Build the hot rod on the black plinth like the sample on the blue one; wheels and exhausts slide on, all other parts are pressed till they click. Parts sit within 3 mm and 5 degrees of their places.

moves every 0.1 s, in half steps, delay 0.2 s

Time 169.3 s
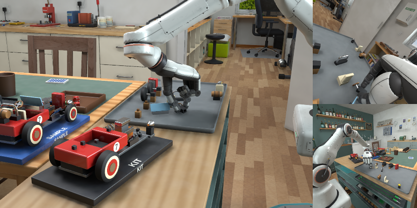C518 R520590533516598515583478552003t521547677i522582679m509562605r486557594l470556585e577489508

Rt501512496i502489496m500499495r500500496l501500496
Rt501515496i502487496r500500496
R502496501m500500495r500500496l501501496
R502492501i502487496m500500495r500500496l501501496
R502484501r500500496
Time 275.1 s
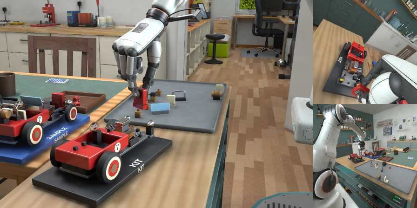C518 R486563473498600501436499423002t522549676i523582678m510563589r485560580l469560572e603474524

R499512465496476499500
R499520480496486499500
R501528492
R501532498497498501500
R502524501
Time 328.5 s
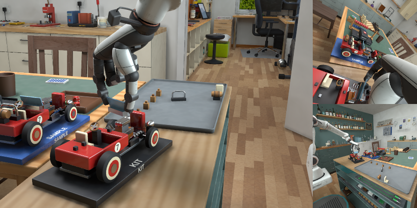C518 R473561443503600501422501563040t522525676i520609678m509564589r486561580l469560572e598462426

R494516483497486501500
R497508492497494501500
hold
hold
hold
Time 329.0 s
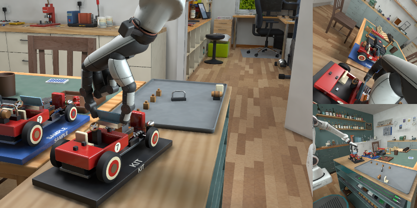C518 R471565436502600501412502548040t522525676i520609678m509564589r486561580l469560572e597462426

Rt500514498
R501500503499498502500
R503504503500494504500
R503506503502492505500
R504508501
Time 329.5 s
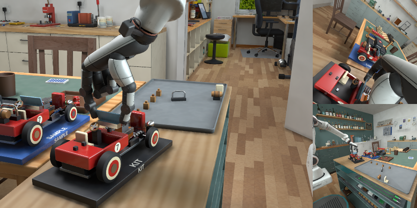C518 R470565436501600500412501547040t522525676i520609678m509564589r486561580l469560572e598462426

R502508501
R502510501
R502508501
hold
hold
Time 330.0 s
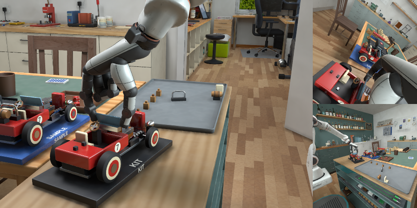C518 R471568436499600501411499545040t522525676i520608678m509564589r486561580l469560572e597462426

Rt499513499i502488499
Rt500506500i501495500
Rt501500500i499500500
Rt500499500i499501500
Rt500498500i500502500
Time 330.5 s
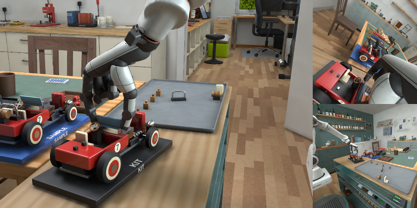C518 R470568436499600501411499545041t522524677i521609678m509564589r486561580l469560572e597462426

Rt500498500
Rt500496500i500504500
Rt500494500i500506500m500498507r500497504l501498505
Ri501504500m500499508r500496506l500498504
Ri501502500m500501510r500497509l501497508
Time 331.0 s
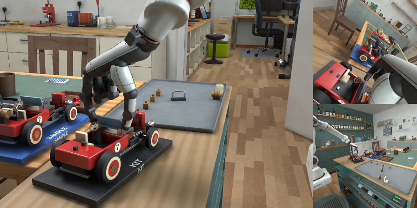C518 R470568436499600501411499545047t522520677i520613678m509564589r486561580l469560572e597462426

Rt499500500m500500509r500499505l500499505
Rm500499507r500500503l500500504
Rm500499505r500500503l501500502
R502484501l501500502
R502468501r500500503l501500502
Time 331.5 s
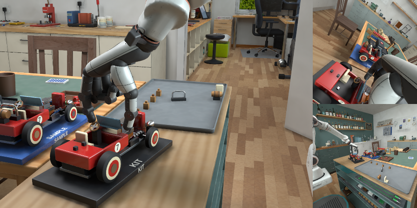C518 R470568436499600501411499545051t521517677i521616678m509562603r486557589l469557580e597462426

R497462503r500500503l500500502
R489468506l500499502
R471478514
R448490522l501499501
R447500524
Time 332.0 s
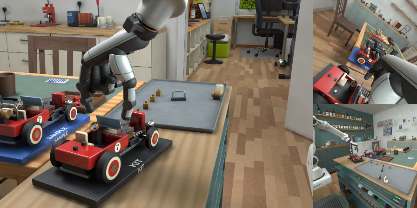C518 R469562437499600501411499545051t521517677i521616678m509562605r486557593l469556584e599462426

R465506516
R485510509
R499516504
R503524503
R505538504
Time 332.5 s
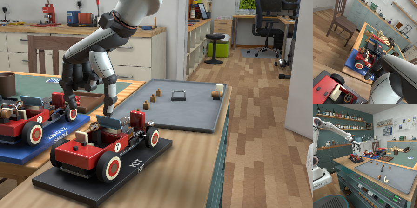C518 R459562441500600501411499545052t521516677i521616678m509562605r486557594l470555585e589465427

R506544507
R508550507
R509542506t501502501
R507528505t502502501
R504514506
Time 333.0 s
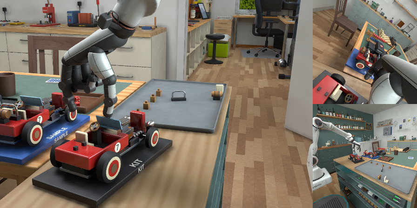C518 R458563441502600498410503544051t520517676i521616678m509562605r486557594l470555585e587466428

R503498503
R511490500t502500501
R519486495t502500501
R538486487
R558494478t499499500
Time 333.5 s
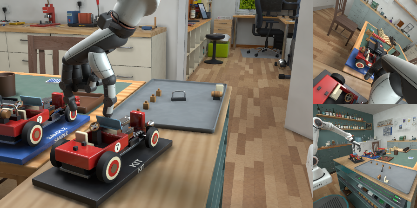C518 R459562441501600500411501545050t522518677i521616678m509562605r486557594l470555585e589465427

R554508479
R533522487
R515532495
R506536500
R502526501
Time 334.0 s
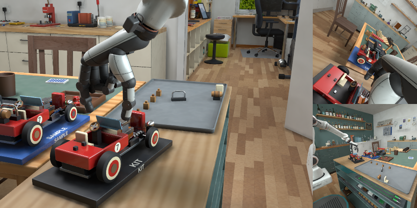C518 R470564436499600501411498545051t521516677i521616678m509562605r486557594l470555585e599462426

R502510501500500500500
hold
Ri500499500
Rt500504499i500495500
hold
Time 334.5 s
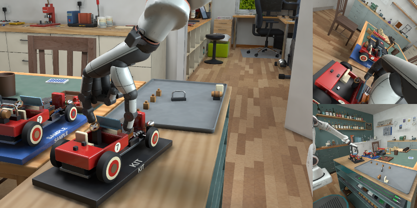C518 R470569436499600501411499545051t521516677i521616678m509562605r486557594l470555585e597462426

Rt500504500i500495500
Rt500504500i500495500
Rt500504500i500495500
Rt500504500i501500500
Rt500502500i500497500
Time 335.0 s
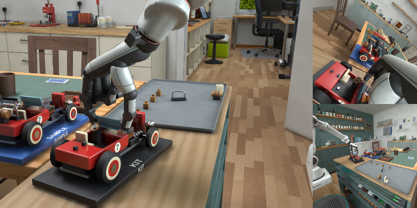C518 R470569436499600501411499545042t521522677i521609678m509562605r486557594l470555585e597462426

Rt501507499i501492499m500500497r500501497l500501497
Rt501512498i501486498m500499495r500500496l501500496
Rt500513498i501486498r500500496l501501496
R502496501t500514498i501485498m500500495r500500496l501501496
R502492501m500500495r500500496l501501496
R502490501r500501496
R502490501m500500496r500501496l500501497
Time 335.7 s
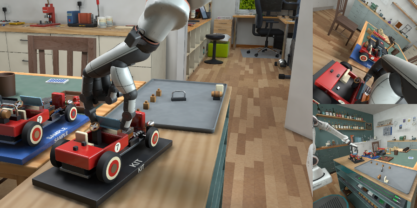C518 R470569436499600501411499545039t521524676i521608678m509562598r486557588l470557579e597462426

R502490501m500500496r499501496l500501497
hold
Rm500501496r499501497l500501497
hold
Rt502513499i502487498m500501498r500501498l500501498
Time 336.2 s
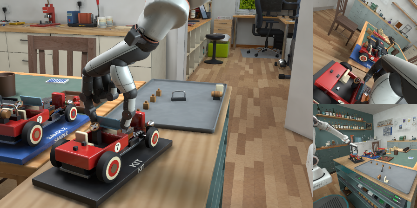C518 R470568436499600501411499545039t521524676i521608678m509561593r486558583l470558575e598462426

Rt501506500i501494500m500500501r500500501l500500501
Rt500499500i500501500m500499502
hold
Rt500498500i500502500
Rt500498500i500502500
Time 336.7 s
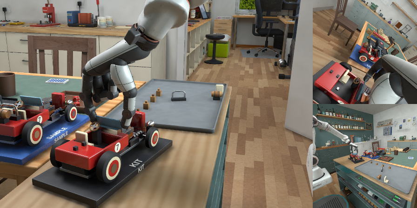C518 R470567436499600501411499545042t520522677i521609678m509562592r486558582l469559574e598462426

Rt501496500i500504500
Rt501494500i500507500m500500506r500500504l501497504
Rm500500509r500500505l500499504
Rm500500509r500499504l501498507
Rm500500507r500500503l501499506
Rm500500505r500500503l501498504
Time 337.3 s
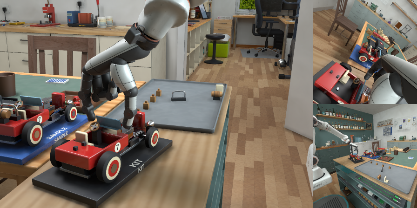C518 R470567436499600501411499545051t521516677i521616678m509561597r486558586l469557577e598462426

Rr500500503l500500503
Rr500500503l501500502
Rr500500503
Rr500500503
R502496501r500499502
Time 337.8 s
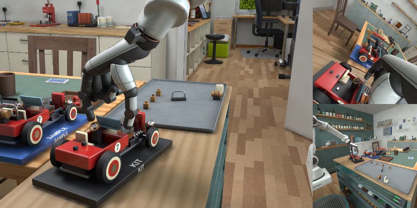C518 R470568436499600501411499545052t521515677i521617678m509561605r486558591l469556584e598462426

R502488501
R502474501t500501500i500499500
R502462501t500507500i500494500
R502456501t500512500i500488500
R507464509t500512500i500488500
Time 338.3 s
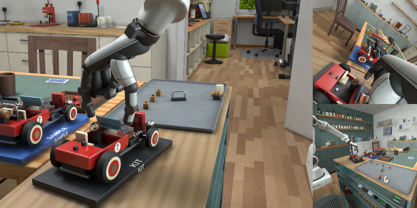C518 R470563436499600501411498545050t521517677i521615678m509561605r486557594l470555585e600461426

R514480519500504500500t500510500i500488500
R525490540500510500500t500509500i500494500
R539498563500514500500t500508500i500494500
R551500583500518500500t500500499i500496499
R558500592500520500500t500499500i500498500
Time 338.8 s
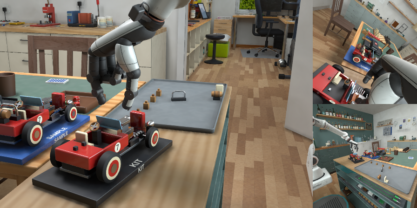C518 R475558445499600501414498551026t521534677i522600678m509561605r486557594l470555585e605460427

R560500597500522500500t500499500i500499500
R562500603501522498500t500507499i500494499m500500499r500500499l500500499
R562500603501522498500t500501500i500499500
R561502600503522499500t500501500i500499500m500501501r500500501l500500501
R563504601503524499500t500504499i500495499m500501499r500501499l500500499
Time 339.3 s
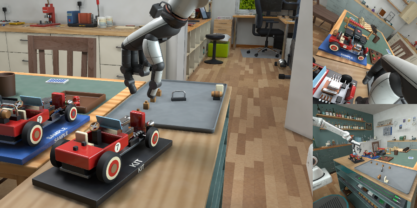C518 R491558471499600500425499567020t521536676i522595678m509561604r486557593l470555584e615459428

R563504601503524499500t500501500i499500500m499500501r500500501l500500501
R561504600501522498500t500503500i500496500m499500500r500500499l500500499
R561504600501522498500t500498501i500504501m500500502r500500501l501500501
R561504600503522499500m500500501
R561506600503522497500
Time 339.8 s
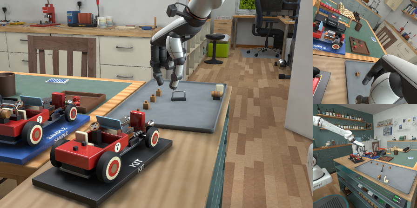C518 R507559496499600500439500580018t521538676i522594678m509562605r486557593l469555584e618459428

R561508600503522497500
R559508599503524499500i499500500
R561508600503524499500
R560506602503522499500
R559508599503522499500
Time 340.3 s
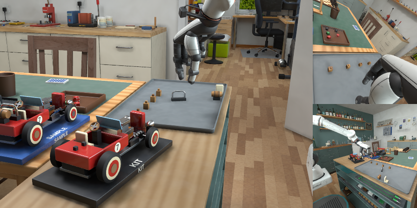C518 R525562526499600500460500592021t521536677i521597678m509562606r486557594l470555585e614459433

R561510600503522499500
R561510600503522499500
R562510603503524499500
R559510599503524497500
R559510599503522497500
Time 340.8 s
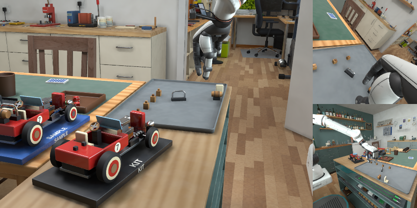C518 R540564550499600499477501597022t521536677i521597678m509562606r486557594l470555585e610461441

R561512600504522500500
R559512599504522500500
R551512587503520499500
R541512568503516499500
R529512546503512499500
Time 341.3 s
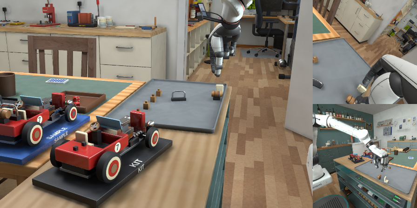C518 R556568577499600499498501600021t521536677i521597678m509562606r486557594l470555585e606465456

R517510528
R509508515504504500500
R502502505
R498498499503500499500
hold
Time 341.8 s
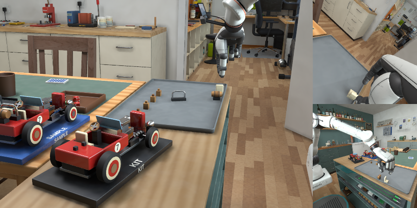C518 R562571587499600500506500600022t521536677i521597678m509562606r486557594l470555585e605469465

R501498498
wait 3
R500496496
hold
R501498498
Ri501500500
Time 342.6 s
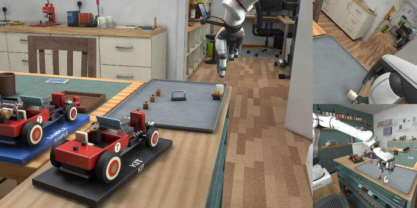C518 R562571587500600501505499600022t521536677i521597678m509562606r486557594l470555585e605469464

R501502498
R499512497
R499522497498500499500i499500500
R501530498
R501532498
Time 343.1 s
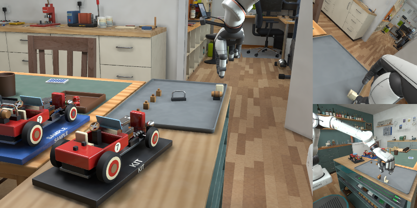C518 R562573587500600500506500600021t521536677i522596678m509562606r486557594l470555585e604470465

R501532498
R501530498
R501524498
R501516498
R501510498
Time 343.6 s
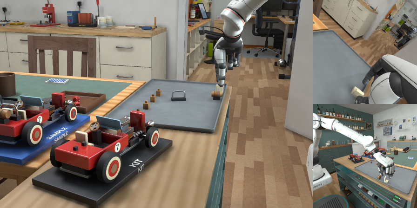C518 R562582587500600500505500600022t521536677i522597678m509562606r486557594l470555585e603472469

R501506498
hold
hold
Rt500504500i500495500
Rt500505500i500494500
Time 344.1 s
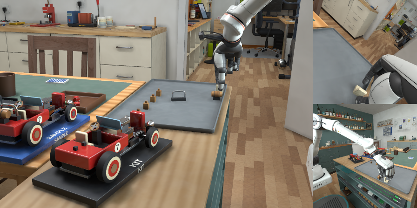C518 R562584587500600500505500600022t521536677i522597678m509562606r486557594l470555585e602472469

Ri500494500
Rt500504500i500493500
Rt500504500i500493500
Rt500504500i501493499
Rt500504500i501493499
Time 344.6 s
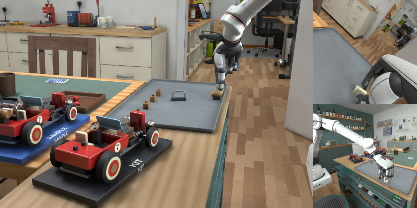C518 R562584587500600500505500600011t522542677i522588679m509562606r486557594l470555585e602472469

Rt500504500i501494500
Rt500504500
Rt499504500i500496500
Rt499504500i500494500
Rt499505500
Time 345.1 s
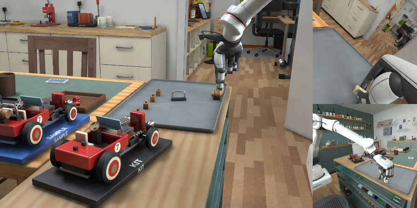C518 R562584587500600500505500600000t522549677i523579678m509562606r486557594l470555585e602472469

Rt501503499i501497498
Rt502517495i503484493m500500497r500500497l500500497
Rt504530488i506471486m500499495r500500496l500500496
Rt504536485i507465483r500500496l501500496
Rt504534485m500500495r500500496l501501496
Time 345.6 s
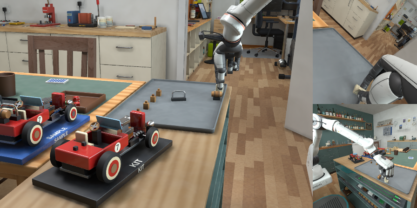C518 R562584587500600500505500600000t521552676i523576678m509561603r486557591l470556582e602472469

R501492498t504534485i507464482m500500495r500500496l501501496
R501486498r499500496
R501478498t505534486m500500496r499501496l500501497
R501474498m500500496r500501496l500501497
R501468498
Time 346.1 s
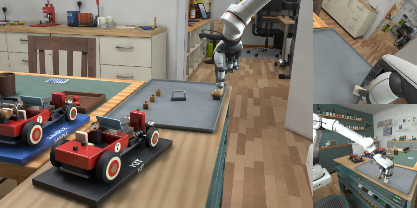C518 R562582586500600500506500600000t521553676i524576678m509561596r486557585l470557577e603472468

R501470498m500501496r500501497l500501497
R501482498
R501494498m500501497r499502498l500501498
Rm500502498l500501499
hold
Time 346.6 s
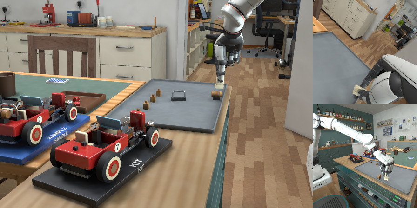C518 R562577586500600500505500600000t521553676i524576678m509562591r486559581l469559573e604470466

R498494495r500502499
R493484484
R484474470500502500500
R470468445500506500500
R458470423500508500500
R449474406501508498500
